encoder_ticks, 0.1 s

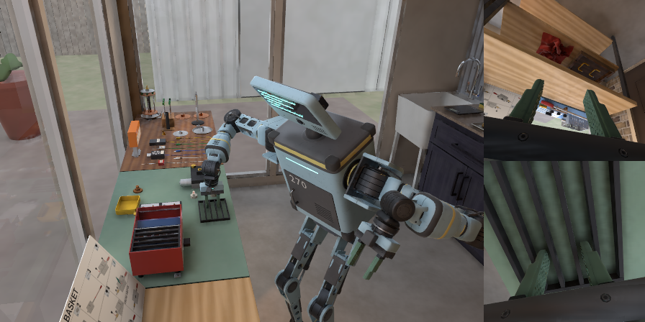R joints 110 98 -120 127 -110 64 -29, 275 -457 814, 0 1 -100, 88 -48 -1, 43. L joints 142 105 -95 136 -89 84 -159, 356 432 1088, 49 -9 -87, 19 98 0, 54. Torso joints 442. Base. Camera 1123 873 1840, -55 -71 -45, -79 62 0
3301,3164,686,3489,801,2777,1720,43,3667,3247,971,3593,1040,3006,237,54,442,0,0,2048

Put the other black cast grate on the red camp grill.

3301,3163,686,3488,802,2777,1720,3,3667,3247,971,3593,1040,3006,237,54,442,0,0,2048
